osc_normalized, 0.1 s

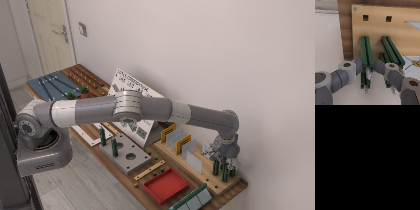R 804 -173 958, 16 15 -97, -40 91 8, 12, tips 0 -18 175, 30 113 167, 0 17 178, -30 113 166. Camera 222 -1130 2026, 23 79 -57, 96 -29 -2

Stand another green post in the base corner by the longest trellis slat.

[-0.002, 0.001, 0.118, 0.000, 0.000, 0.000, 1.00, 0.000, 0.000, 0.000, 0.000, -0.011, 0.007, 0.000, 0.000, 0.000, 0.000, -0.016, 0.008]
